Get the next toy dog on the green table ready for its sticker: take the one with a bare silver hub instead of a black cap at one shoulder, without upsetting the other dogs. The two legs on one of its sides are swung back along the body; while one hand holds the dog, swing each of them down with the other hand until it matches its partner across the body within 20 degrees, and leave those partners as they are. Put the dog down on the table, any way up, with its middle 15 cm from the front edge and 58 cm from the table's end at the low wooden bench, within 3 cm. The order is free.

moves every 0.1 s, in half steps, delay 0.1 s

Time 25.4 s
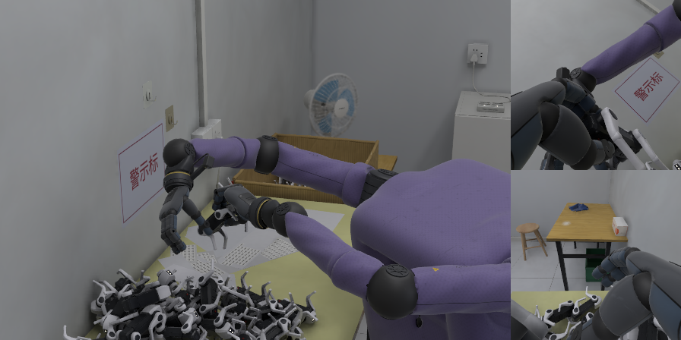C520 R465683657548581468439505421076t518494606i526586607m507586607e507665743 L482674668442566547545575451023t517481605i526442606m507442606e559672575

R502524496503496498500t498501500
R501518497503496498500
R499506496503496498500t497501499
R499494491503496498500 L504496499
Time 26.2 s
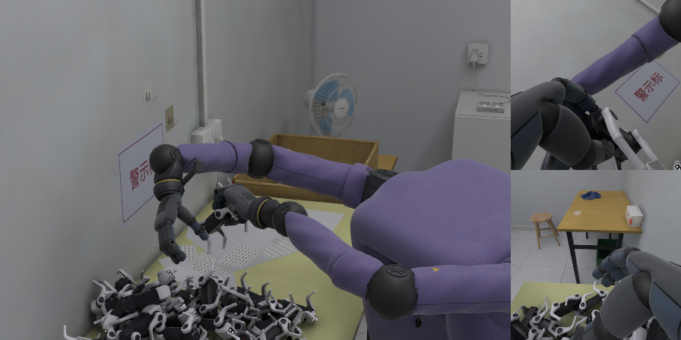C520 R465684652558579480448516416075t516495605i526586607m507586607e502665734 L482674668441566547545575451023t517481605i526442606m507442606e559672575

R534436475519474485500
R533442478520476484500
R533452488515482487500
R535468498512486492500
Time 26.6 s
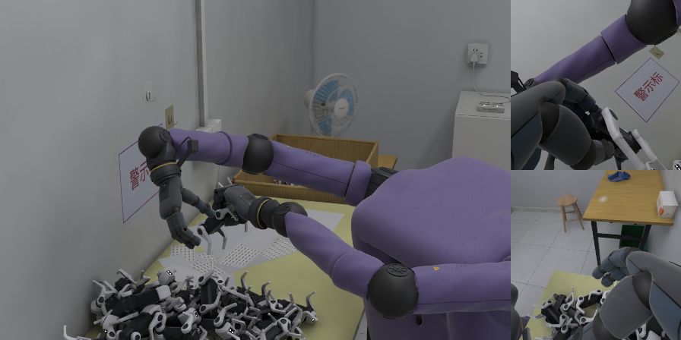C520 R471671648568573503467534412076t517495605i526586607m507586607e500656717 L482674668442566547545575451023t517481605i526442606m507442606e559671575

R534486504
R530502502502498499500
R524512496
R518518488
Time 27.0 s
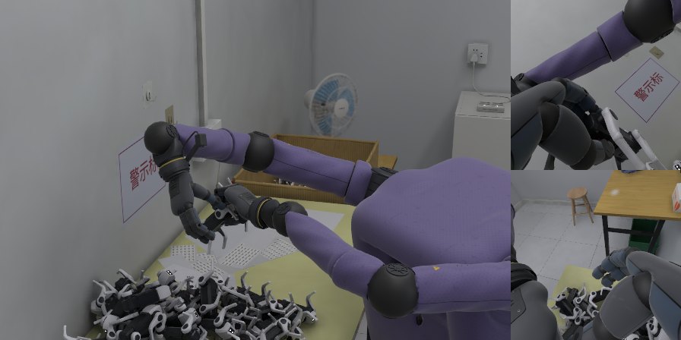C520 R477669648570571508472538412076t517494605i526586607m507586607e501654716 L482674669441566547544575451023t517481605i526442606m507442606e559671575

R514522486
R511524491e499506503
R508522494t500502501e499504503
R505516497e495512496
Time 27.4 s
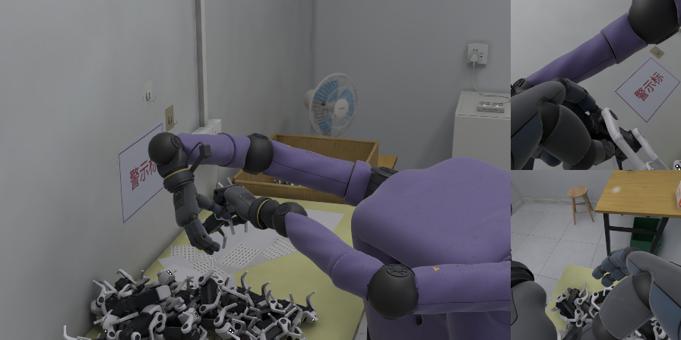C520 R479674646570571509473538412077t518493605i526586607m507586607e500656718 L482674668441566547545575451023t517481606i526442606m507442606e559672575

R498506494500500500500t498502501e496508486
R494492492501498497500t498503501
R494482492502494496500t497502501 L512496499497502502500
R496482498502492496500 L518500502491506504500
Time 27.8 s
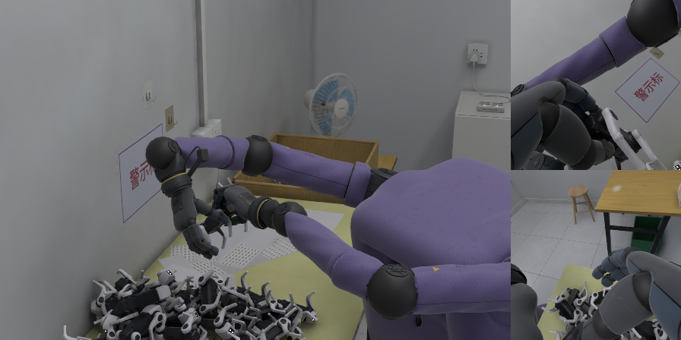C520 R478675645571570510474539412075t517495606i526586607m507586607e500656716 L482674669441566547544575450023t517481605i526442606m507442606e559672575

R506486516498492494500t500499500 L532506508483510507500
R516492538494492492500t501503500i500494500m500494500 L545508513476514511500
R523498549493492490500t501510500i500489500m500489500 L552510516472516512500
R527500551493492490500t500509500 L553512515470518513500
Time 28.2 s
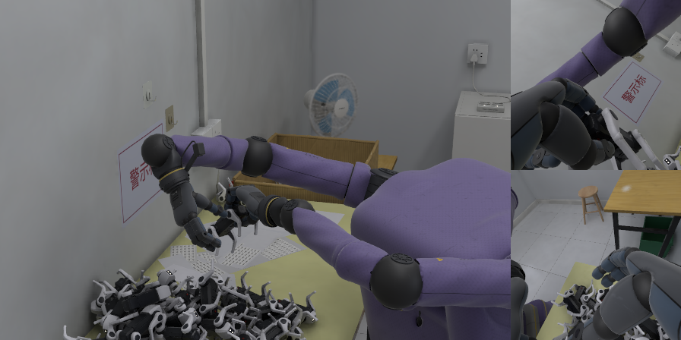C520 R479673650574566513482538409071t517497606i526583607m507583607e500657716 L489676671441569543535569437023t517481605i526442606m507442606e560666574

R530504552493492493500t500507499i500495500m500495500 L555512514470518513500
R531506554493490493500t500501499i500498500m500498500 L555512514470518513500
R534508554493490493500t500498500e513514552 L555510514470518513500e512450507
R536512553494490494500t500503500i500495500m500497500 L555512514470516513500
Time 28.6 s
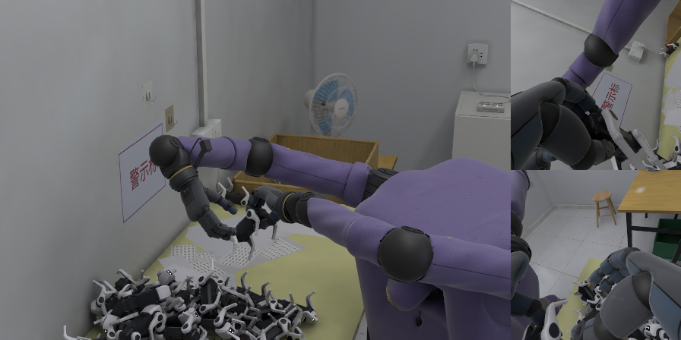C520 R486675662577562515490534406055t517505606i526575607m507575607e501661728 L500679674439571535518555419023t517481605i526442606m507442606e564653574

R537516552494488494500t500501500i500499500m500499500 L553512515470516513500
R536520550494488494500t500508500i500496500m500498500 L551512514472518512500
R531514542493490497500t500500499i500501500m500501500 L543508510478514510500
R523508528t500499500 L534506508484510508500
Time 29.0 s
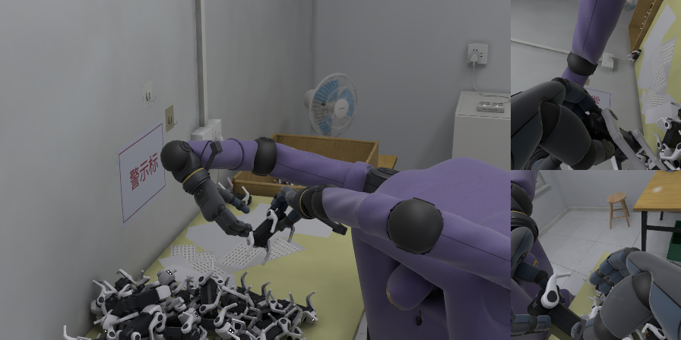C520 R493679673578560518499529404050t517508606i526573607m507573607e505665740 L511682676436572527503537407023t517481605i526442606m507442606e568642577

R512504511i500502500m500502500
R504500502500498500500
L503496498500500500500
R504496499 L504496499
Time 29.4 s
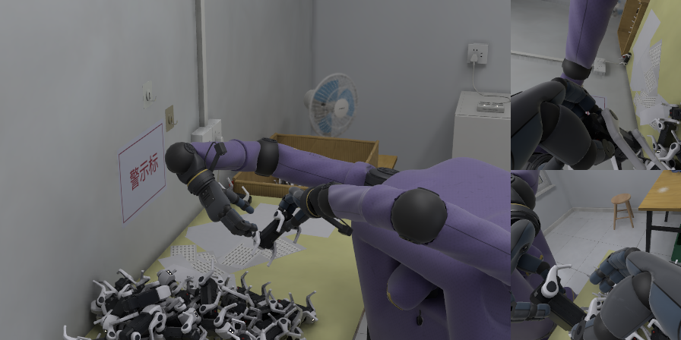C520 R495680676577560519501528404054t517506606i526575607m507575607e507667744 L513683677435572525499533405023t517481605i526442606m507442606e569638579

hold
hold
R506500498502500499500
R513506498
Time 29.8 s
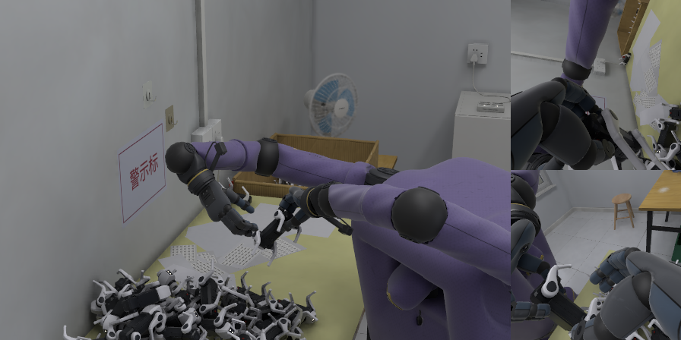C520 R495680676577560519501528404054t517506606i526575607m507575607e507667744 L514683677435572525499532405023t517481605i526442606m507442606e569638579

R522512497502498499500
R528516498503498498500
R529518500503500498500
R528516503502500499500
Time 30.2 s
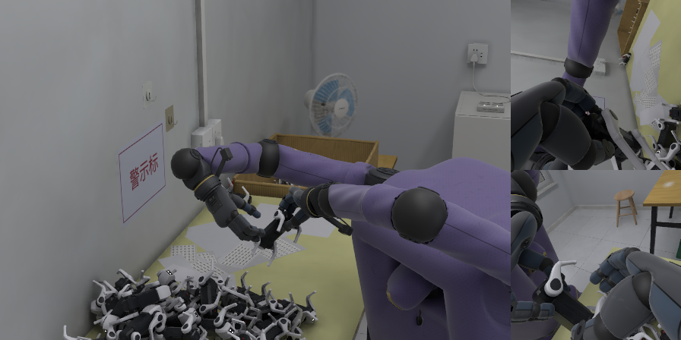C520 R499684676578559521503530405054t517506606i526575607m507575607e507668745 L514683677435572525499533405023t517481605i526442606m507442606e569638579

R527514504
R524512503
R522512504
R519510504t500506500i500494500m500494500
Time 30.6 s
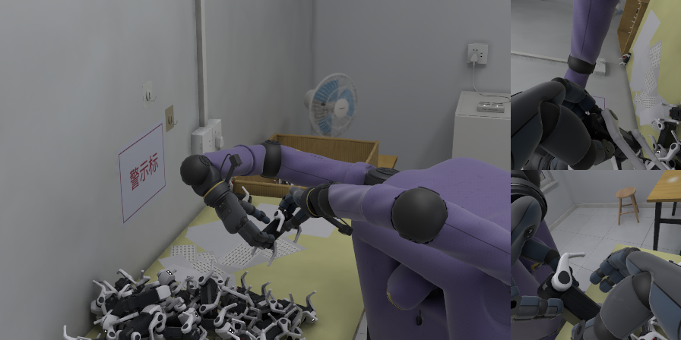C520 R504687677578558521503530405054t517506606i526575607m507575607e509670749 L514683677435572525499533405023t517481605i526442606m507442606e569638579

R514506503t500512500i500488500m500488500
R511502502i500488500m500488500
R507500500t500510500i500488500m500488500
Rt500500499i500499500m500499500
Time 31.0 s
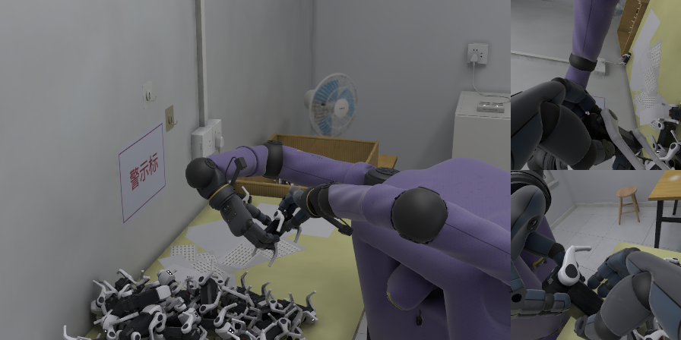C520 R507689678578558521503530405035t516513606i526564607m507564607e511671751 L514683677435572525499532405023t517481605i526442606m507442606e569638579

Rt501506499i500498499m500500499
Rt501513497i500494497m500499498
Rt502523495i500487495m500495498
Rt502522495m500495498 Lt502469488i500519492
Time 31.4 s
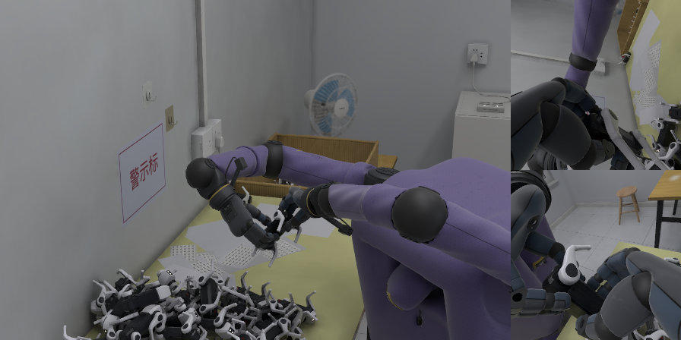C520 R507689678578558521503531405029t516516605i526560605m507560605e511671751 L514683677435572525500532405023t517481605i526442606m507442606e569637579

Rt503524494i500486496m500493499
hold
Ri500486496
Rt503525493i500487495
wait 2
L504498499500500500500
hold
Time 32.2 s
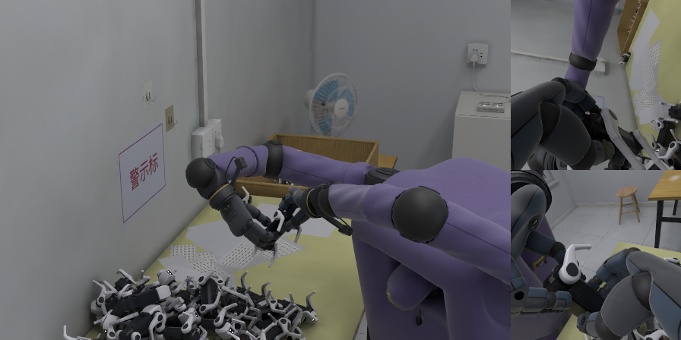C520 R507689678578558521503530405024t516517605i526557605m507557605e511671751 L514683677435572525500532405023t517481605i526442606m507442606e570637579

L503496501
L503496501
L504498499
hold
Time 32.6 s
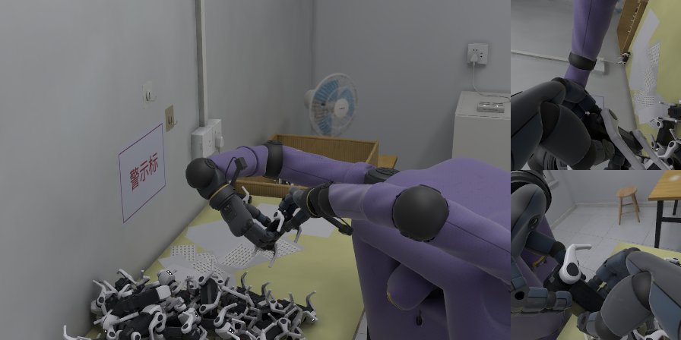C520 R507689678578558521503530405024t516517605i526557606m507557606e511671751 L514683677435572524500532405023t517481605i526442606m507442606e570637579

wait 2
Lt501478493i500514495m500507498
Lt500493499i500504499m500502500
Lt500501500i500499500m500499500
Lt500503500i500497500m500497500
Lt500504500i500495500m500495500
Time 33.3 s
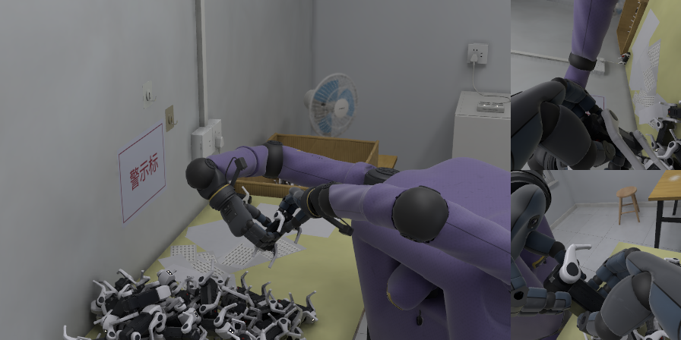C520 R507689677578558521503530405024t516518605i526557606m507557606e511671751 L514683676435572525500532405027t517483606i526441606m507441606e570637579

hold
hold
hold
Lt500507499i500493500m500493500
R501498502 L507492500t500507500i500491500m500491500
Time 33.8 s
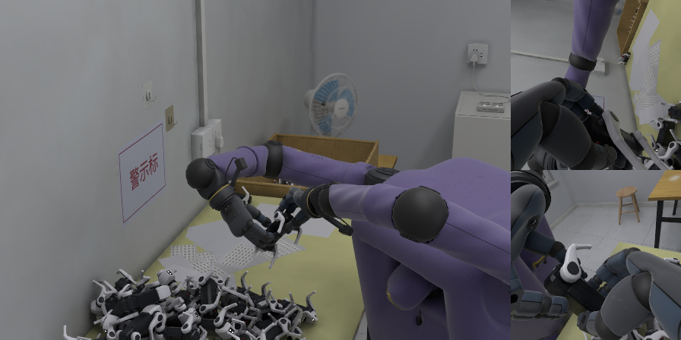C520 R507689677578558521503530405024t517518605i526558606m507558606e511671751 L514683677435572525500532405035t517487606i526436606m507436606e570637579

R498502501t502523493i500485494m500493497 L512484499t500506500
R497506502 L521476495
R495510503 L529470490i500498500m500498500
R496512508498498501500 L533464488
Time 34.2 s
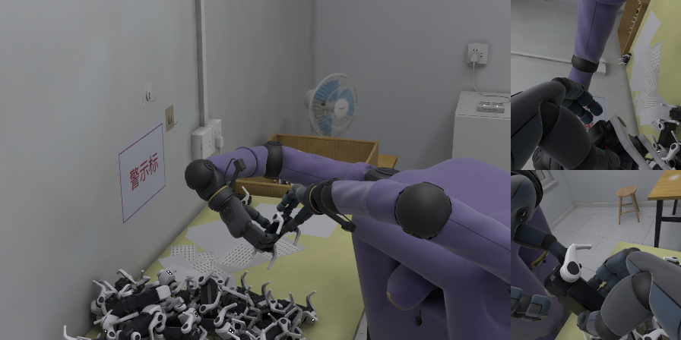C520 R506690678578558521503530405024t517518605i526558606m507558606e511672751 L516680676435572525500532405049t517493606i526428606m507428606e571635578

R498516516496496505500 L534464487t500499500
R508522530493492512500 L534466489t500499500
R520528547488488518500 L529470490
R529532560484484523500 L522478493
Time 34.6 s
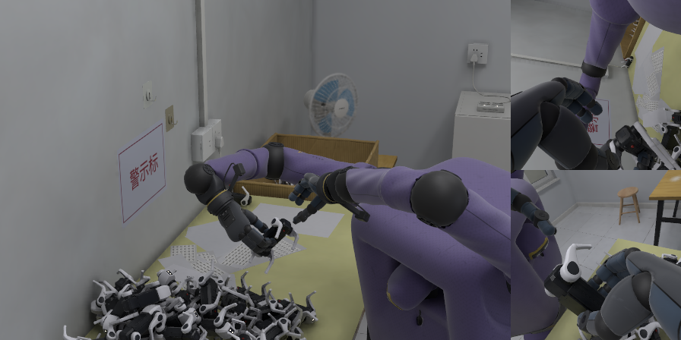C520 R505695682575562522505528404024t517518605i526558606m507558606e513673754 L522673674435572525500532405050t517493606i526427606m507427606e577628576

R535536570482480527500 L514486496
R540538574480478531500
R540538574480478531500
R539538573481480529500
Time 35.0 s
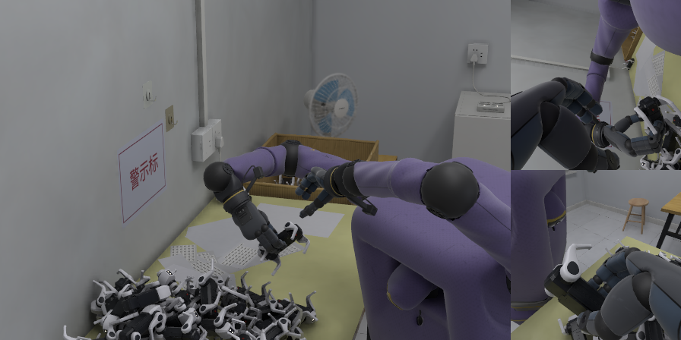C520 R512704697558579522514516402024t517518605i526558606m507558606e525676767 L525670673435572525500532405050t517493606i526427606m507427606e580625575

R539538573481480529500
R537538574478478529500e591510545
R539538575478478529500e598516538
R539538575480478531500
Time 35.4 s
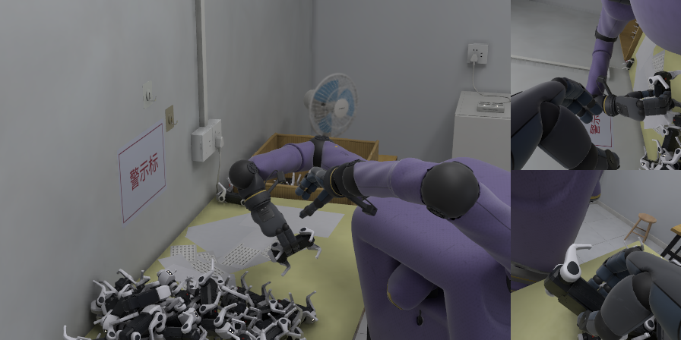C520 R519714713535592516527506404024t517518605i526558606m507558606e546677779 L525670673435572525500532405050t517493606i526427606m507427606e580625575

R540538574481478529500
R539540573480480528500 L503498498
R536540568482480527500
R527540554486484522500
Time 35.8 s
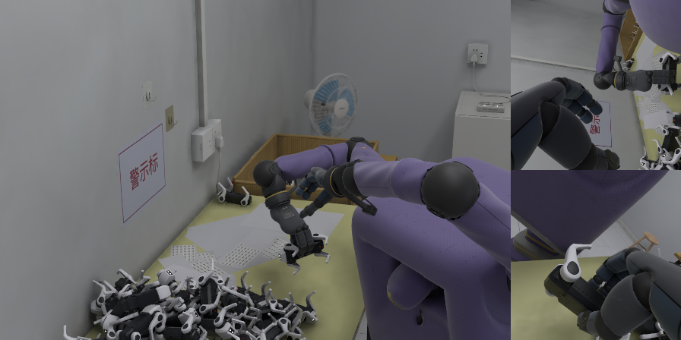C520 R527723730512599505541500409024t517518605i526558606m507558606e571681785 L525670673435572525500532405050t517493606i526427606m507427606e580625575

R520540540491488516500
R513540523495494511500e528518495
R507538510t501523494
R503534501
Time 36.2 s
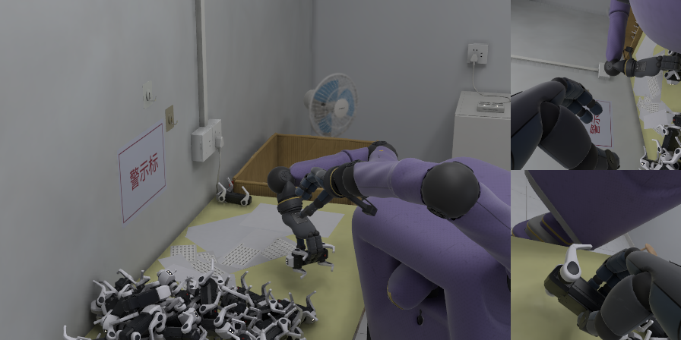C520 R531733739499600498549498413024t517518605i526558606m507558606e584684784 L525670673435572525500532405050t517493606i526427606m507427606e580625575

R502530499
R502520499
R503510501
hold
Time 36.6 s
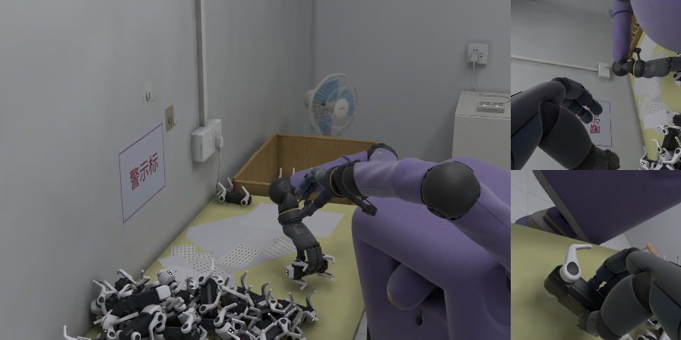C520 R531740739499600498550498413024t516518606i526558606m507558606e583685784 L525670673435572525500532405050t517493606i526427606m507427606e580625575

hold
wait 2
Rt501521494i500486495m500493498
R503498501t500518495i500488495m500494498
R504500502t500516496i500490496m500495498
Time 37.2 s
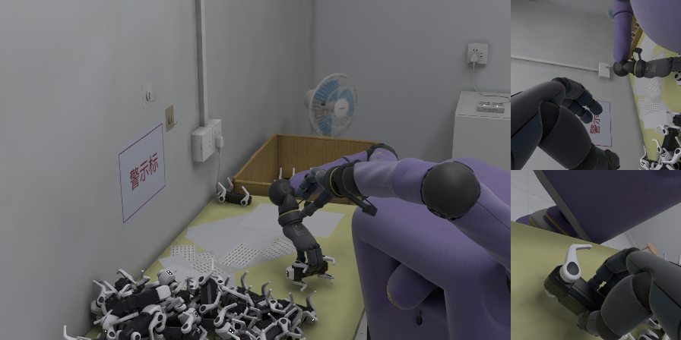C520 R531741739499600498550498413024t516518606i526558606m507558606e583685784 L525670673435572525500532405050t517493606i526427606m507427606e580625575

R505502504t500514496
R506504506t500513497i500491497m500496499
R507504507
R507504507t500512498i500492498
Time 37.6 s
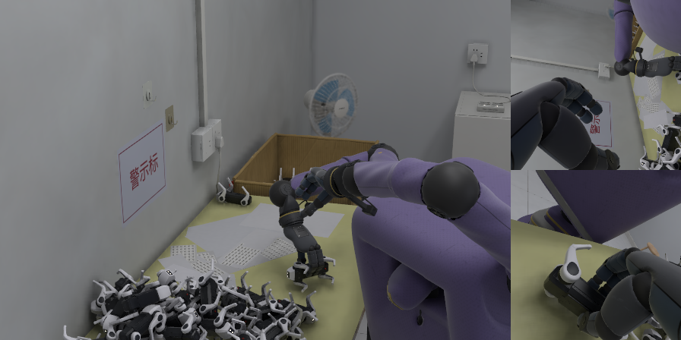C520 R532742740499600498550498413025t516518605i526558606m507558606e584685784 L525670673435572525500532405050t517493606i526427606m507427606e580625575

R506504506i500492497
R505506504m500496499
R504506502t500511498
R503506501
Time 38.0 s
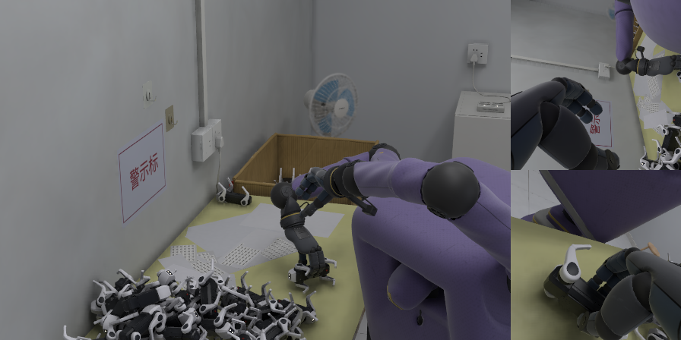C520 R532744741499600498550498413025t516518606i526558606m507558606e585685784 L525670673435572525500532405050t517493606i526427606m507427606e580625575

R502506499
R502506499
R502508499
R502508499
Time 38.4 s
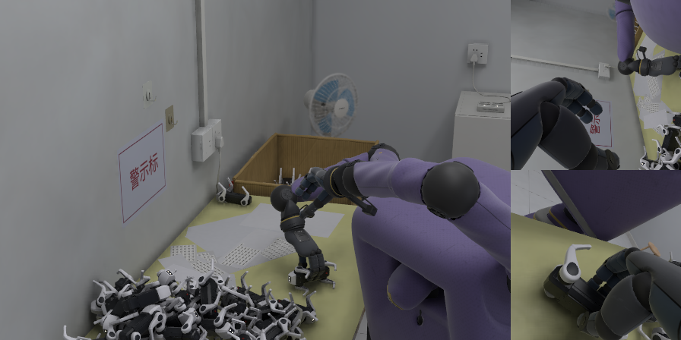C520 R532746741499600498549498413025t516518606i526558606m507558606e585685784 L525670673435572525500532405050t517493606i526427606m507427606e580625575

R502496499
R503496501
hold
hold
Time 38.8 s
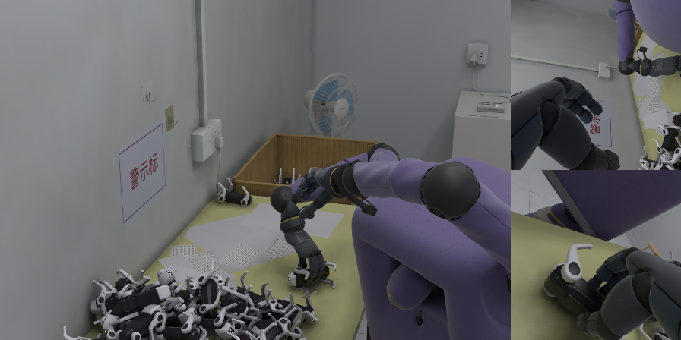C520 R532746741499600498550498413025t516518605i526558606m507558606e584685784 L525670673435572525500532405050t517493606i526427606m507427606e580625575

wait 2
Rt500510498i500494498m500497499
Rt500504499i500497499m500499499
Rt500499500i500501500m500501500
Rt500497500i500502500m500502500
Rt500496500i500504500m500504500
Rt500493500i500509500m500509500
Rt501496500
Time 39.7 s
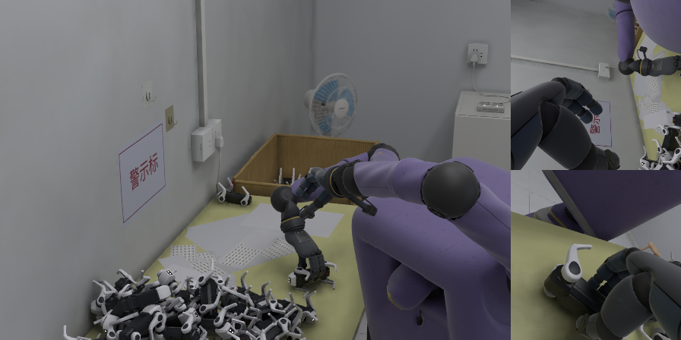C520 R533746741499600498550498413032t516514605i526561606m507561606e585685784 L525670673435572525500532405050t517493606i526427606m507427606e580625575

Rt501498500
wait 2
Rt500499500i500502500m500502500
R502492499t500494500i500506500m500506500
R502484499
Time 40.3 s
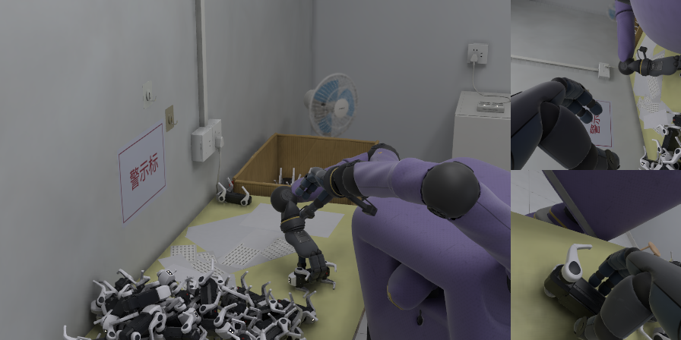C520 R533746741499600498550498413042t517511605i526569606m507569606e585685784 L525670673435572525500532405050t517493606i526427606m507427606e580625575

R503470501
R503458501t500498500
R503450501
R503442501
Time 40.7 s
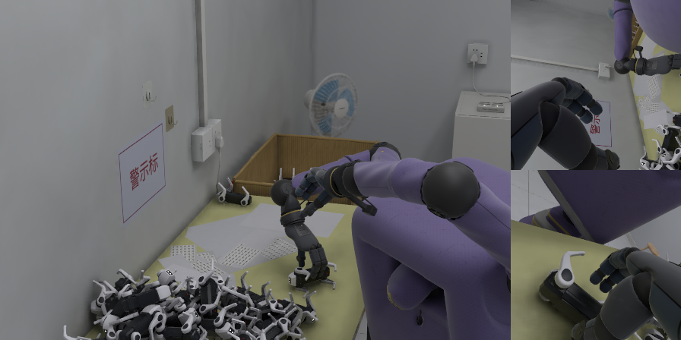C520 R533741742499600498550498413053t516506605i526574606m507574606e586684784 L525670673435572525500532405050t517493606i526427606m507427606e580625575

R503432501500498500500e503496501
R503422501e500500500
R503416501
R502416499
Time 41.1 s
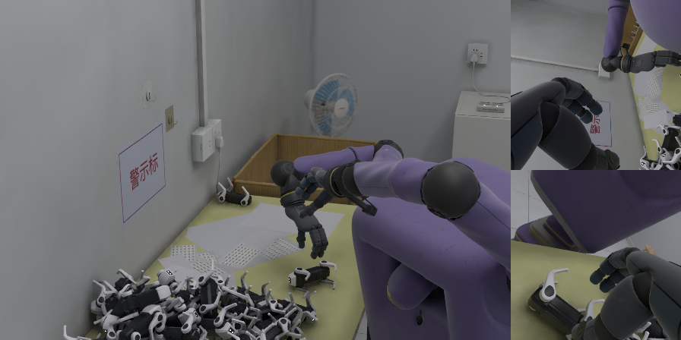C520 R533726742499600498550498413053t516506605i526574606m507574606e587682784 L525670673435572525500532405050t517493606i526427606m507427606e580625575

R502432499
R502456499
R502476499
hold
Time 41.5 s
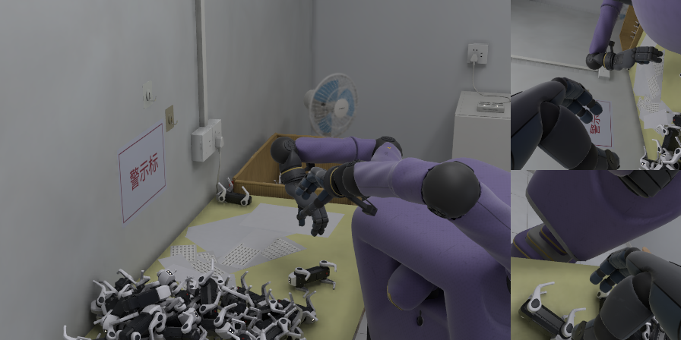C520 R533712742499600498550498413053t516505605i526574606m507574606e586680784 L525670673435572525500532405050t517493606i526427606m507427606e580625575

hold
hold
hold
hold
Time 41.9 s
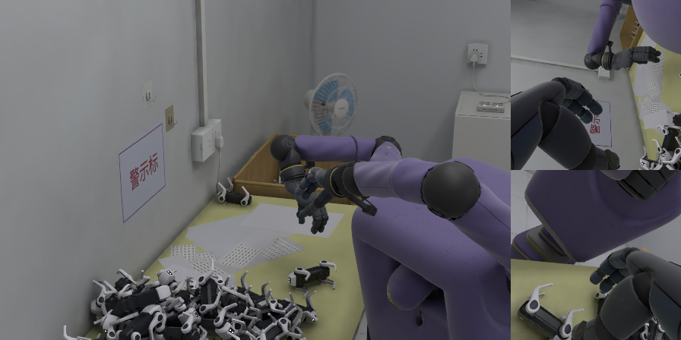C520 R532711742499600497550498413053t516505605i526574606m507574606e586680784 L525670673435572525500532405050t517493606i526427606m507427606e580625575

hold
hold
R504496499
hold
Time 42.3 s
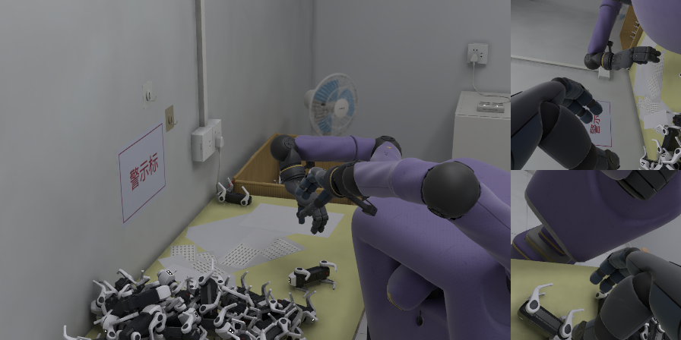C520 R532711742499600497550498413053t516505605i526574606m507574606e586680784 L525670673435572525500532405050t517493606i526427606m507427606e580625575

done
